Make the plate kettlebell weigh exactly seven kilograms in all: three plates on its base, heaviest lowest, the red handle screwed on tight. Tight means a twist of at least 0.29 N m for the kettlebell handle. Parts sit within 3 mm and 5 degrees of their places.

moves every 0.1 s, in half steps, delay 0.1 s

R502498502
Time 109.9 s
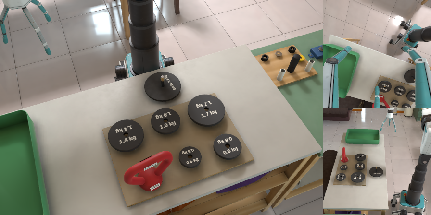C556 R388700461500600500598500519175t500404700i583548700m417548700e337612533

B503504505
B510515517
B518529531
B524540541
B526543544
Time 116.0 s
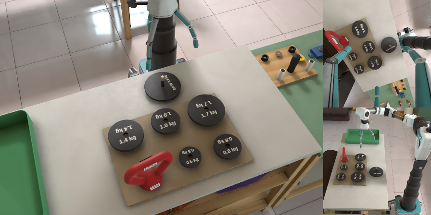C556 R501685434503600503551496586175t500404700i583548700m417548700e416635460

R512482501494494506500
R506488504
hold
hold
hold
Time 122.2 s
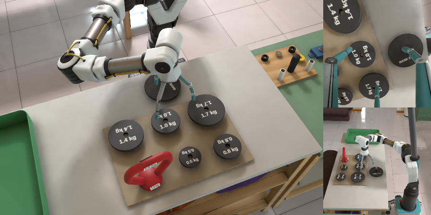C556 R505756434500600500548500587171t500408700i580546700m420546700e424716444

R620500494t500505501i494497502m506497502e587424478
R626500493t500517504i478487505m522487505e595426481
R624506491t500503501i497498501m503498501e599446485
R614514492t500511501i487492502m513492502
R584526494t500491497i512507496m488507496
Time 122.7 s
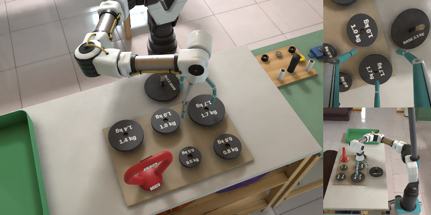C556 R529756432499600501548500587137t500422703i564537704m436537704e443701439

R552532498
R522526500
R508514501
hold
hold
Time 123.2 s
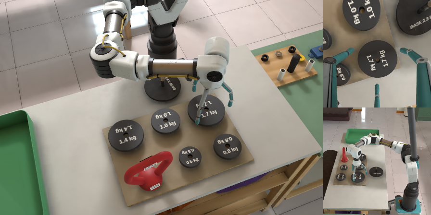C556 R541762430500600500549500587161t500413700i575543700m425543700e453702437

hold
R500516504
R500532506t500502500i498499500m502499500
R500544506t500508500i493496500m507496500
R502542504t500512500i490494500m510494500
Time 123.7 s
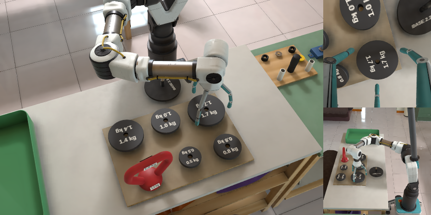C556 R541765431500600500549500587158t500415700i574543700m426543700e453704437

R502528502t500511500i490494500m510494500
Rt500511500i490494500m510494500
Rt500507501i491495502m510494502
Rt500525502i468482502m532482502
Rt500542500i447470497m553469497
Rt500547498i441466493m559465493
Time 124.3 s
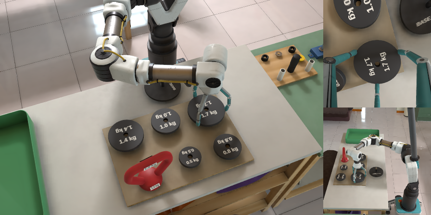C556 R541770431500600500548500587136t500426699i565538700m435538700e452706437

Ri441466493
hold
R502502504
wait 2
R502490504
R500476504
R502448504
R499420508
R483398521
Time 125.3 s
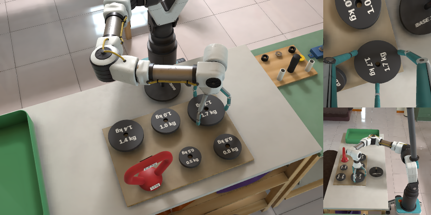C556 R541768430500600501548499587136t500427699i565538700m435538700e452706437

R460392537
R432418559
R409446573
R396474585
R392486588e397504521
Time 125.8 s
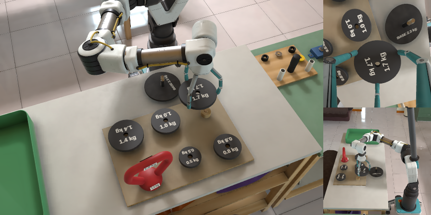C556 R529752440501600500549500587136t500427699i564538700m435538700e444699439

R394490588e399506525
R400492585e406504529
R419496570e424506525
R441500550e443510520
R470498530e467512510
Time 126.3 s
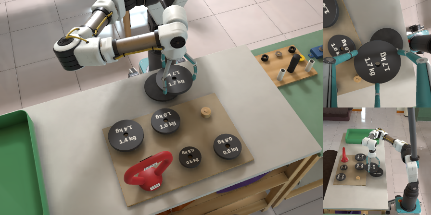C556 R508753457501600499549500587136t500427699i565538700m435538700e424700444

R489494515e482506505
Re492500503
hold
hold
R485492517
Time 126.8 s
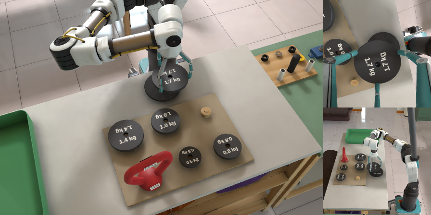C556 R505754459500600500549500587136t500427699i564538700m435538700e420700445

R470494528
R458496537
R462498533
R476504524
R485512517
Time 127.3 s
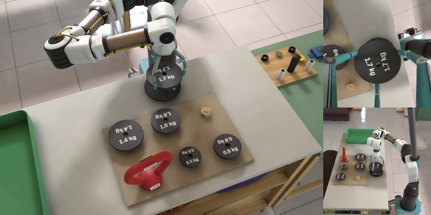C556 R499756465500600500549500587136t500427699i564538700m435538700e415701448

R495520510
R498528506
R500538504
R500548504
R502548504e486528505
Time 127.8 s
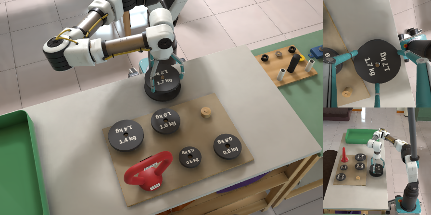C556 R498764466500600500549500587136t500427699i564538700m435538700e412705449

R500552504t500534500i456473498m545474498e486522507
R502536504t500511501i485491502m515491502
R500518504t500499500i501500500m499500500
Rt500499500i501501500m499500500
Rt500499500i501501500m499501500
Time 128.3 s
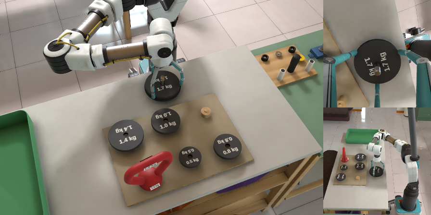C556 R498773466500600500549500587140t500425699i566539700m433539700e411709449

R502500502t500499500i501501500m499501500
Rt500494500i504503500m496503500
Rt500488500i509504500m492504500
Rt500491500i507503500m494503500
Rt500497500i503501500m498501500
R500492502m500499500
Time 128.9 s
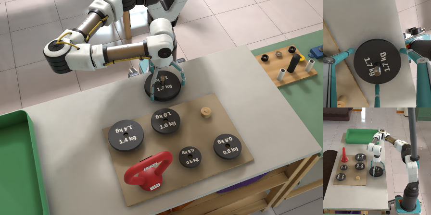C556 R498773466500600500549500587161t500413699i575544700m425544699e411710449

R500474502i499499500
R500450502t500505501i498498500m503498500
R502424496t500510500i493496500m508496500
R503412482t500513500i490494500m511494500
R506424447t500510500i490494500m510494500
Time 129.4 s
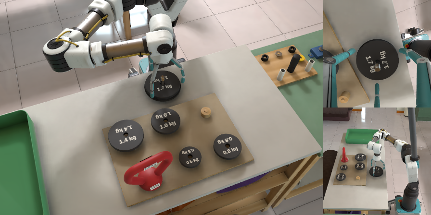C556 R498767466500600500549500587150t500420700i572541700m429541700e412707449

R508446415i496498500m504497500
R510470387t500501500e498492502
R509486375t500506501i494496501m507496501
R509494369t500501500i498499500m501500500
R509500369t500503500i496498500m505497500
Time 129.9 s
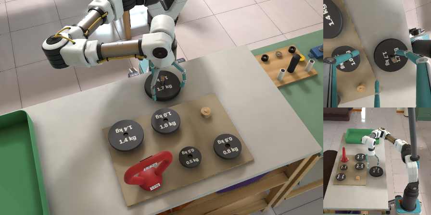C556 R499756448500600501549499587128t500430700i562536700m439535700e413703449

R509506373t500497499i501501499m497502499
R510514385m498501500
R508524415
R506530447
R502524476
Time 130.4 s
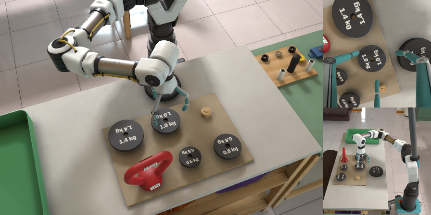C556 R500758422500600502549499587127t500430699i560535699m439535700e417705446

hold
hold
hold
R502500504
R504514504
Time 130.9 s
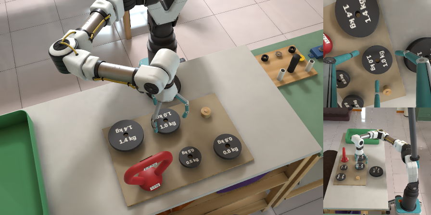C556 R500762418500600500549500587128t500430699i561535699m439535700e418706446

R504530504t500504500i497498500m502499500
R502542502t500510500i492495500m507496500
R502542502t500513500i489494500m510494500
R500528502t500513500i489494500m510494500
Rt500511500i490494500m510494500
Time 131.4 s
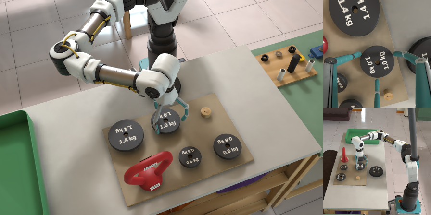C556 R501768418500600500549500587110t500440699i553531699m446531700e417709446

Rt500507500i492495500m507496500
R502502504t500520499i475485498m524486498
Rt500533496i459476493m540477493
Rt500537495i453473491m545473491
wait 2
R503484508e498490500
R503462516
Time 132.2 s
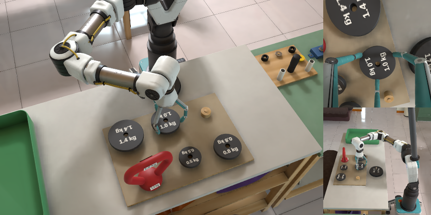C556 R501770418500600500548500588104t500443699i551530699m449530699e417709446

R508430528
R509400543
R507396566i455472491m546475491
R500408584
R493436603
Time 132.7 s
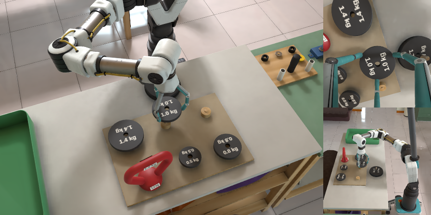C556 R502756426500600500549500587103t500443699i550530699m449530699e418704446

R488462617
R487482625e475496512
R489492625e479498510
R492496621e486494507
R494500613e494494504
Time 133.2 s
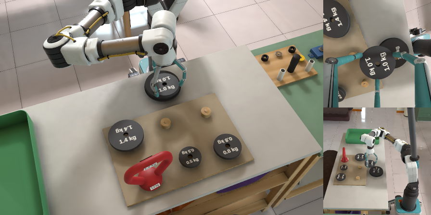C556 R500751450500600499549500587103t500444699i551530699m449530699e414701448

R496508588
R498512560
R500510532
hold
hold
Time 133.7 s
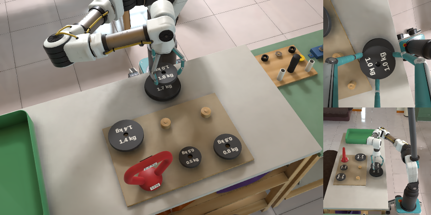C556 R499754465500600500549500587103t500444699i551530699m449530699e415700448

hold
hold
R496500506
R493510511
R493518511
R496524506
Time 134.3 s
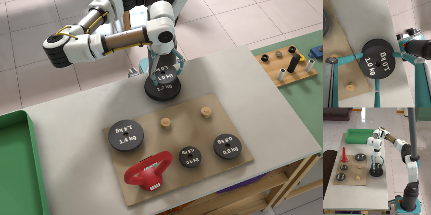C556 R498756465500600500549500587103t500444699i551530699m449530699e414701448

R500532504
R500542504
R500546504
R502552504t500527498i465479495m534480496
R502538504t500509500i488493500m512493500
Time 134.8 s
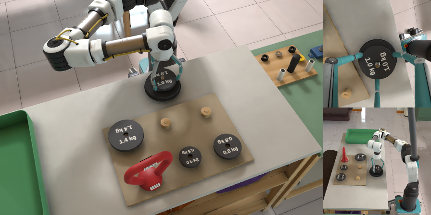C556 R498765466500600500549500587104t500444699i551530699m449530699e412706449

R502522502t500499500i501500500m500501500
Rt500499500i501500500m499501500
Rt500499500i501501500m499501500
Rt500499500i501501500m499501500
Rt500493500i504502500m496502500
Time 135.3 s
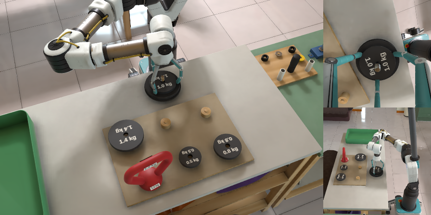C556 R498769466500600500549500587109t500441699i554531699m447531699e412708449

Rt500488500i509505500m492504500
Rt500492500i507503500m494503500
Ri502501500m497501500
R500494504t500501501
R500474504
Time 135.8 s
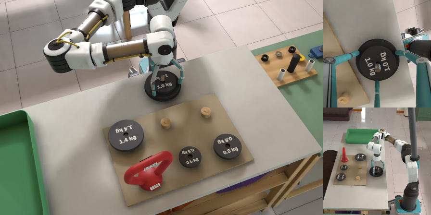C556 R498770466500600500549500587126t500431699i561535699m440535699e412708449

R502452502t500505500i498499500m502498500
R508430495t500504500i495497500m505497500e504466500
R515422485t500515500i481489500m519489500
R535430459t500502500i498499500m502499500
R557448432t500497500i503502500
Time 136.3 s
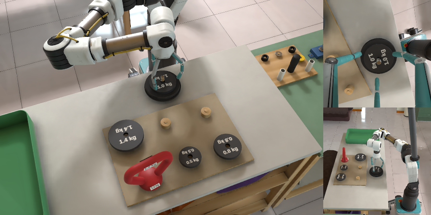C556 R499758464500600500549500587100t500442700i548528700m452527700e413704448

R576468411
R585482400
R587492396
R587496396
R587498396e577492481
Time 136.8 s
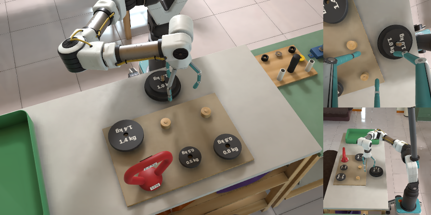C556 R515753444500600501549499587116t500436700i555532700m445532699e427701443

R587498396
R587498394
R587498394
R587500394
R587498396
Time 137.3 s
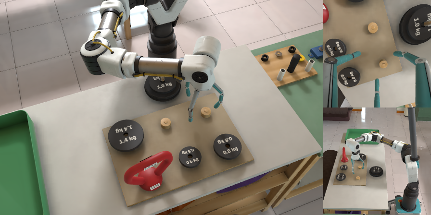C556 R533753420500600502549499587116t500436700i556532700m445532699e446699438

R587500396
R587504396
R583518400
R578530408
R557540432
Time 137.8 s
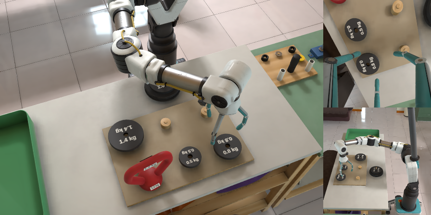C556 R551755398500600502549498587116t500436700i556532700m445532699e471698439

R535542457
R515530481
hold
hold
hold
